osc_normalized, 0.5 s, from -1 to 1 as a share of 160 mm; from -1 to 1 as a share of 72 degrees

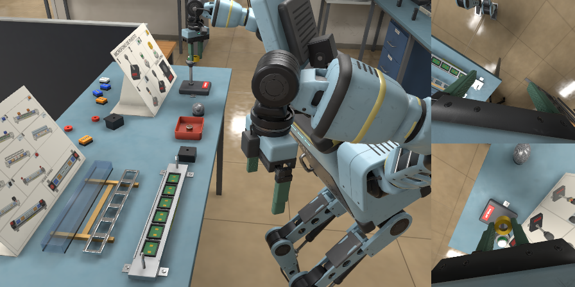R 317 -679 1045, 1 0 -100, 93 37 1, 34. L 440 345 1174, 0 0 -100, 0 100 0, 110. Base. Camera 679 819 1604, -25 -80 -55, -96 28 1

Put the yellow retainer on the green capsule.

[0.040, -0.337, 0.020, 0.000, 0.000, 0.000, 0.56, 0.000, 0.000, 0.000, 0.000, 0.000, 0.000, -1.00, 0.000, 0.000, 0.000]
